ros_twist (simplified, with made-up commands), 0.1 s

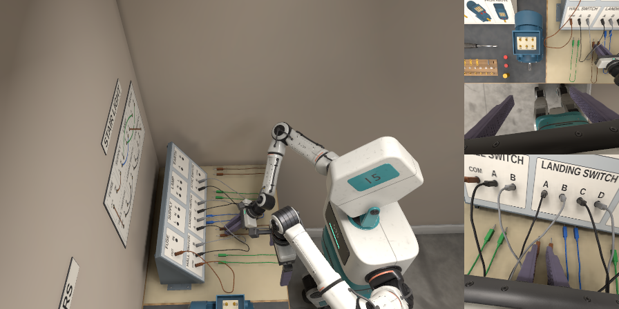R 482 -292 840, 63 -6 -77, -9 -100 0, 20. L 365 74 1229, 0 0 -100, 0 -100 0, 128. Base. Camera 580 608 2427, -9 -64 -76, -99 17 -2

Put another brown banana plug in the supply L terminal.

right_twist: {linear: {x: 0.047, y: 0.033, z: -0.031}, angular: {x: 0.00, y: 0.00, z: 0.00}}
right_gripper: {position: 0.020}
left_twist: {linear: {x: 0.000, y: 0.000, z: 0.000}, angular: {x: 0.00, y: 0.00, z: 0.00}}
left_gripper: {position: 0.128}
cmd_vel: {linear: {x: 0.000, y: 0.000}, angular: {z: 0.00}}
